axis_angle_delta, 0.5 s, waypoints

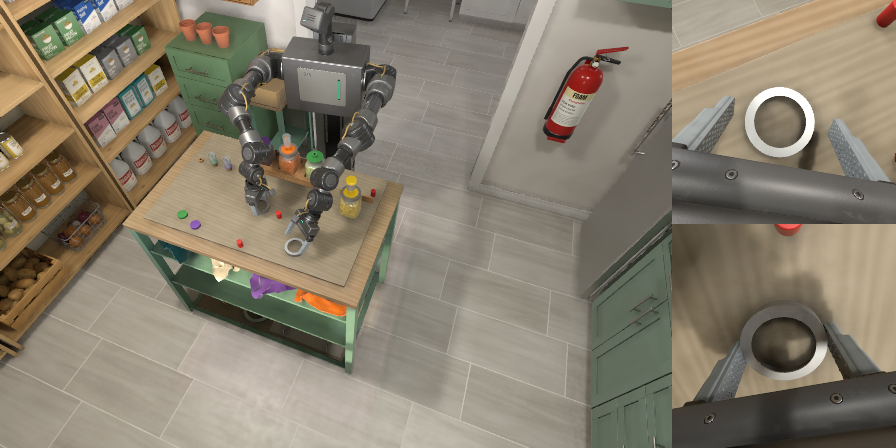R 646 -144 26, 0 0 -100, 100 -6 0, 79. L 808 62 59, 40 -41 -82, -71 -70 0, 98. Base. Camera 1609 432 1341, -58 -15 -80, -24 97 -1

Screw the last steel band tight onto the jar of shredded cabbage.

right position: -3.4 -0.9 10.0; rotation: 0.00 -0.02 1.00 11.2; gripper: 7.3
